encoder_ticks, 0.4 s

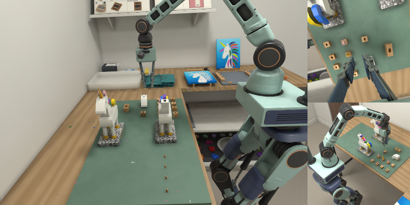R joints 27 32 7 94 -7 54 -107, 516 -199 183, -1 -3 -100, 100 2 -1, 24. Torso joints 378. Base. Camera 453 825 547, 3 -91 -42, -100 -2 -4
2350,2413,2129,3117,1967,2662,827,24,378,0,0,2048

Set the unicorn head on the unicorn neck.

2405,2532,2117,2984,1954,2661,760,24,378,0,0,2048
